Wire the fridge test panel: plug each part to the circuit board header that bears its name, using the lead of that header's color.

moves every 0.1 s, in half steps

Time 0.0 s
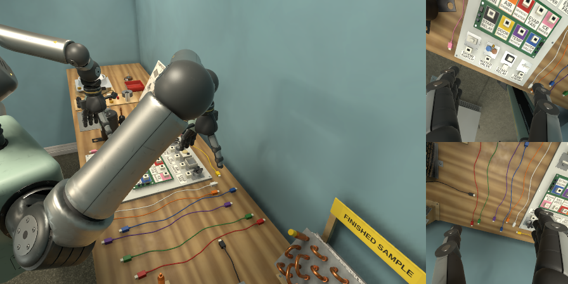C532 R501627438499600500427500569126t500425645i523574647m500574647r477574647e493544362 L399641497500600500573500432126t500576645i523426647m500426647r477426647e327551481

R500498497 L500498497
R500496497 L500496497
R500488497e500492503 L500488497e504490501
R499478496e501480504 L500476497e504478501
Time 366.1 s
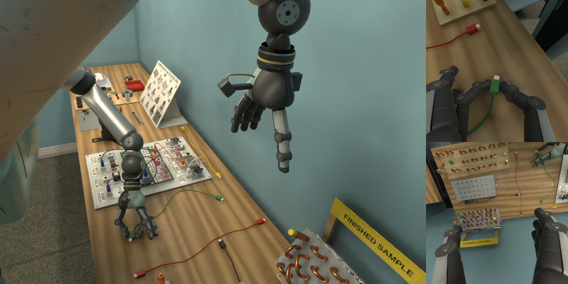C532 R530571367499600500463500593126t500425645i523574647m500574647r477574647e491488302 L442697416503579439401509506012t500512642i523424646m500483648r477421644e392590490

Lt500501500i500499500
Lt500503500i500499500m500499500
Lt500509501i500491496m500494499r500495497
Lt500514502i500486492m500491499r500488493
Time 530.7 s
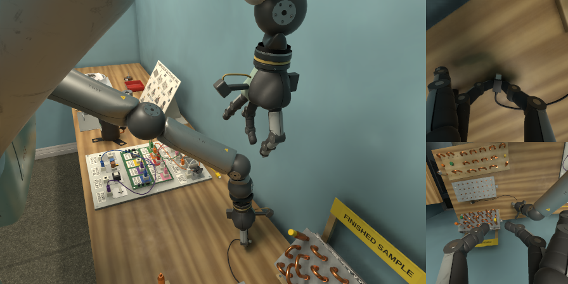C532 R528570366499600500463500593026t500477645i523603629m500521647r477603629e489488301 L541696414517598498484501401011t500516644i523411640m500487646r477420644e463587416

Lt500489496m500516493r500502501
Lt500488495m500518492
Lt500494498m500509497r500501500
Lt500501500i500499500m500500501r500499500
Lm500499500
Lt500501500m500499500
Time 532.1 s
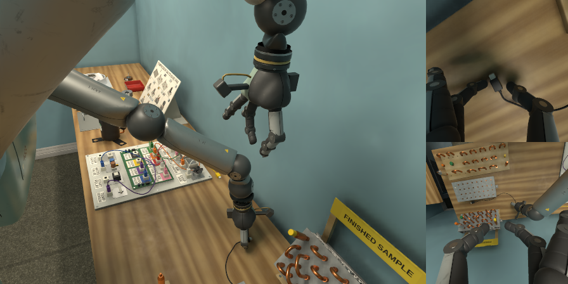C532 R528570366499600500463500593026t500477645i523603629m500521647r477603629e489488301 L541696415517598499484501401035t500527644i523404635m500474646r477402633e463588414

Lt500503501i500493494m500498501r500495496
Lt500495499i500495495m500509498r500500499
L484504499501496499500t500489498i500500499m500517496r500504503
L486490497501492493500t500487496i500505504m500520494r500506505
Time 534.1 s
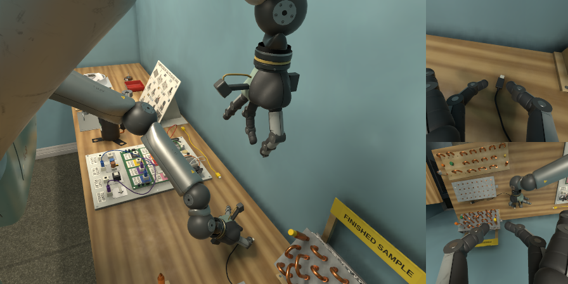C532 R528570366499600500463500593026t500477645i523603629m500521647r477603629e489488301 L538689413561565545555506417031t500526645i523397629m500476647r477398630e453597437

L497498500
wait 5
L500498500
hold
hold
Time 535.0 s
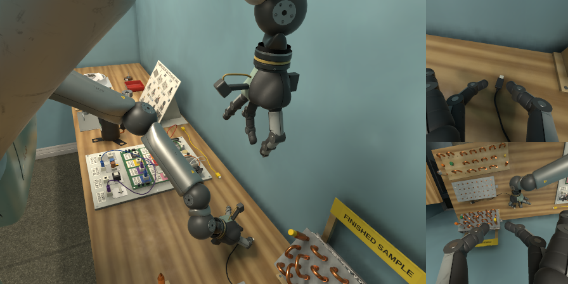C532 R528570366499600500463500593026t500477645i523603629m500521647r477603629e489488301 L538689412561565545555506417031t500526645i523397629m500476647r477398630e454597436

L497498500501502499500
L501504501501510499500
L504512504500518500500
L506520508500524500500
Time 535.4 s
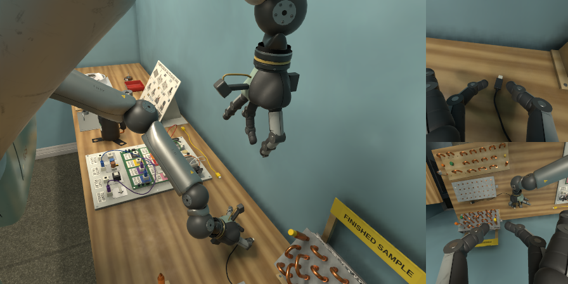C532 R528570366499600500463500593026t500477645i523603629m500521647r477603629e489488301 L539690413565564541549506413031t500526645i523397629m500476647r477398630e454595437

L507524507501526499500
L503526506501518499500
L501524501500510500500
L499520499
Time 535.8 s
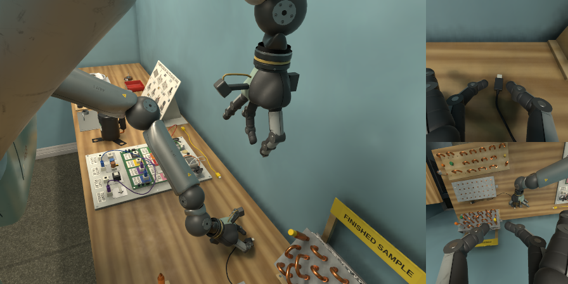C532 R528570366499600500463500593026t500477645i523603629m500521647r477603629e489488301 L541695414570563533538507408031t500526645i523397629m500476647r477398630e455593437

L497514500
L496510501
hold
hold
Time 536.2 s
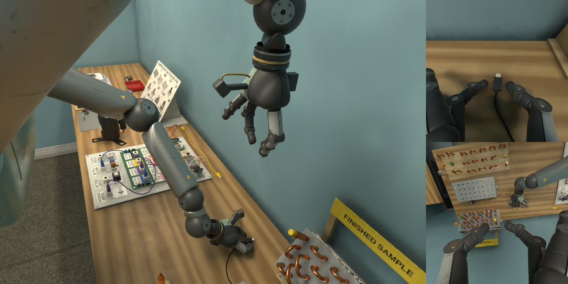C532 R528570366499600500463500593026t500477645i523603629m500521647r477603629e489488301 L541697413571563532537506407031t500525644i523397629m500476647r477398630e455594436

L494506503t500500501m500502500
L494502503t500496501m500506500
Lt500493501m500509500
Lt500489500
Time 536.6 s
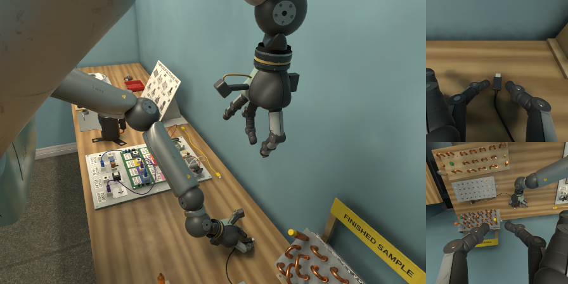C532 R528571366499600500463500593026t500477645i523603629m500521647r477603629e489488301 L541697413571563531537505407025t500523645i523397629m500481647r477398630e455593437

Lt500494500m500506500
Lt500494500m500505500
Lt500495498i500501500m500507497
Lt500481492i500503503m500526487r500502502
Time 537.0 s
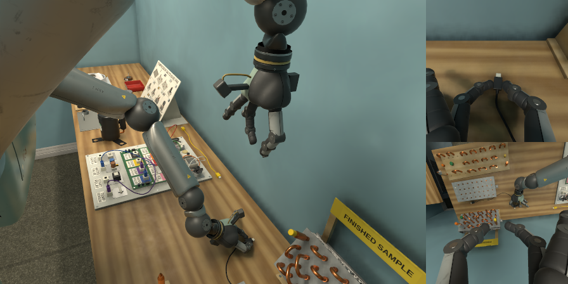C532 R528570366499600500463500593026t500477645i523603629m500521647r477603629e489488301 L541696413571563532537506407013t500518646i523398629m500487647r477398630e455593437

Lt500469483i500506505m500541472r500505504
Lt500465479i500506505m500544466r500508506
Li500506505m500544466r500507505
Lt500467480i500506505r500506505
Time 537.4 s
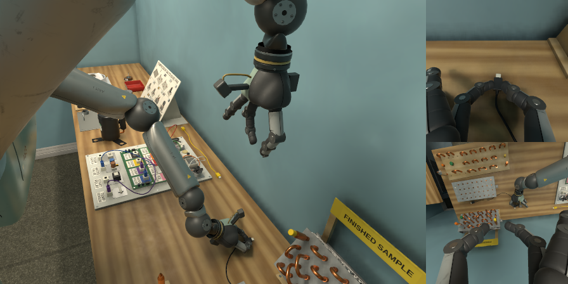C532 R528570366499600500463500593026t500477645i523603629m500521647r477603629e489488301 L541697414570563532537506407008t500515644i523404634m500489645r477403634e455594437

Li500507505r500506505
Li500507505m500545465r500507505
L496498501t500463475m500550456r500507505
L492478503t500460471i500504503m500552449r500507505
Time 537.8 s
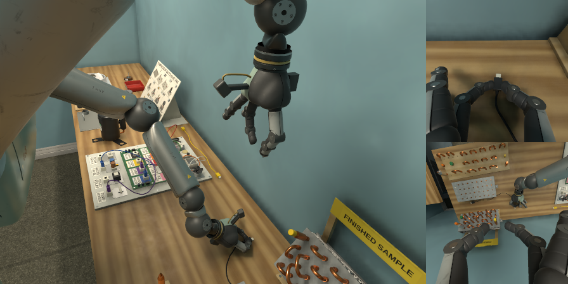C532 R528570366499600500463500593026t500477645i523603629m500521647r477603629e489488301 L541697414570564533537507407008t500515644i523411640m500489645r477405636e455593437

L487456504497498503500t500459470m500553448r500507505
L478440512492490514500t500461472i500501501m500552451r500506504
L469434515486482528500t500466478m500548460r500505503
L463440518482474536500t500465477i500499499m500549458r500503502
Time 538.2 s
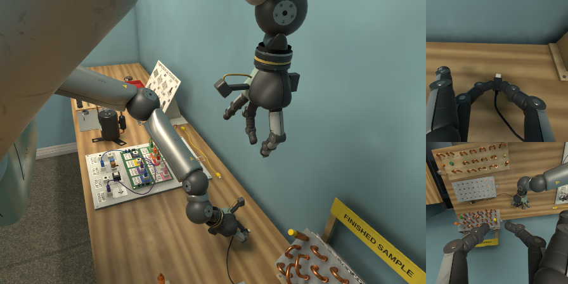C532 R528571366499600500463500593026t500477645i523603629m500521647r477603629e489488301 L537688415563570533541506409008t500514643i523413641m500489645r477412641e454589446

L459448522481468537500t500461473m500552451r500502501e485522504
L455458526479464538500t500460471m500553447
L452466526478464537500
L451470525475464534500r500501500
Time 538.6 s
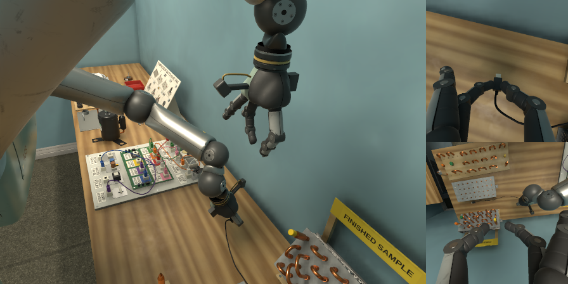C532 R528570366499600500463500593026t500477645i523603629m500521647r477603629e489488301 L527677420530590531561507421008t500514643i523416643m500489645r477415642e452592447

L449472523472464534500r500502501e517470500
L445472525469462532500e521442518
L444474526469462529500i500495497r500503501e515432534
L441476529468460527500e499444544
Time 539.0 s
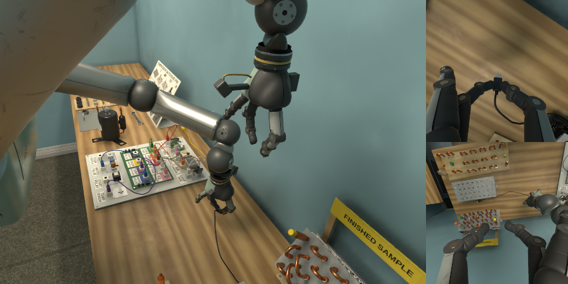C532 R528570366499600500463500593026t500477645i523603629m500521647r477603629e489488301 L516672425504599515579506439008t500514643i523416643m500489645r477418643e454582452

L441478532466460523500e482464553
L440478533465460519500r500503501e470470563
L438480532463460518500e457476567
L435482532463460515500e442484572
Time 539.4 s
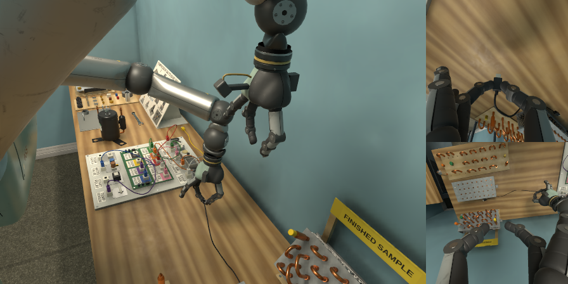C532 R528570366499600500463500593026t500477645i523603629m500521647r477603629e489488301 L505668431490599492591506460008t500514643i523412640m500489645r477421644e447576466

L433484532462458510500e426492576
L431486534463458506500e405508575
L431488534465458505500
L427488535466456501500t500463475m500551454r500501501
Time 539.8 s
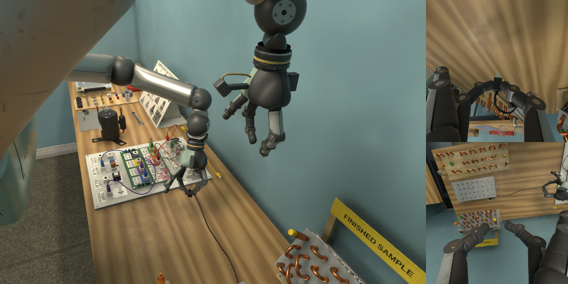C532 R528570367499600500463500593026t500477645i523603629m500521647r477603629e489488301 L490665438492591460600505492008t500514643i523411640m500489645r477422645e427577482

L426488534469454498500t500460471m500553447
L421490535470452496500t500463475m500551454
L420490534473452493500t500460471m500553447
L417490534482450493500
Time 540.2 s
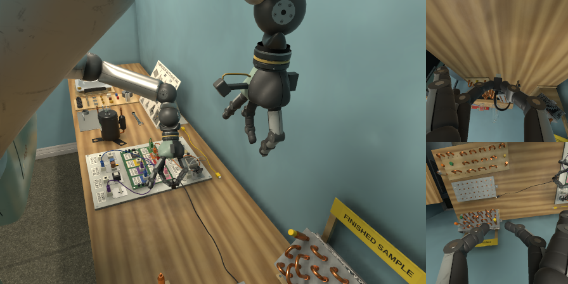C532 R528570367499600500463500593026t500477645i523603629m500521647r477603629e489488301 L476663444509582443597504522008t500514643i523411640m500489645r477422645e395577493

L416492532487450493500
L413494532493448496500
L414494531497446497500
L414496531499444499500t500463475m500551454
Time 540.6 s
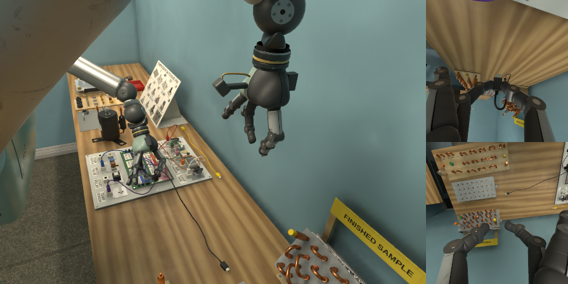C532 R528570367499600500463500593026t500477645i523603629m500521647r477603629e489488301 L458662452534577446582503557008t500514643i523411640m500489645r477423646e365564495

L414498531499444499500t500467479i500501500m500548460r500501500
L416500532500446497500t500463475m500551454
L418500532501446499500
L417502534501444499500t500467480i500505503m500547462r500501500
